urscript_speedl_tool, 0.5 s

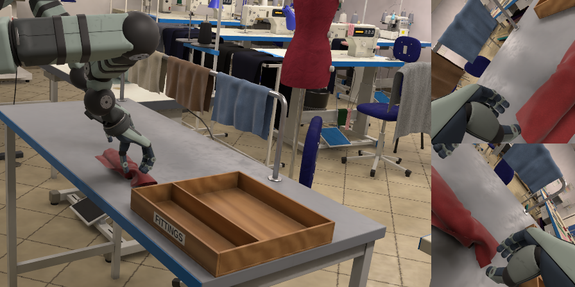R -155 483 1290, 0 100 -1, 88 0 47, 27, tips 13 20 105, 18 59 105, 3 59 105, -11 59 102. L -231 478 1504, 2 100 0, -90 2 -44, 31, tips 13 -17 105, 18 -61 105, 3 -61 105, -10 -62 102. Base. Camera 1354, 3 30 95, 100 -9 0

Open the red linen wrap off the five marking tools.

speedl(in_tool([-0.001, 0.001, 0.014, 0.00, 0.00, 0.00]), a=5) # right
rq_move(170) # right
set_thumb([0.000, 0.000, 0.000]) # right
set_index([0.000, 0.000, 0.000]) # right
set_middle([0.000, 0.000, 0.000]) # right
set_ring([0.000, 0.000, 0.000]) # right
speedl(in_tool([-0.001, -0.001, 0.015, -0.03, -0.01, 0.00]), a=5) # left
rq_move(155) # left
set_thumb([0.000, 0.000, 0.000]) # left
set_index([0.000, 0.000, 0.000]) # left
set_middle([0.000, 0.000, 0.000]) # left
set_ring([0.000, 0.000, 0.000]) # left
set_base([0.000, 0.000, 0.000])
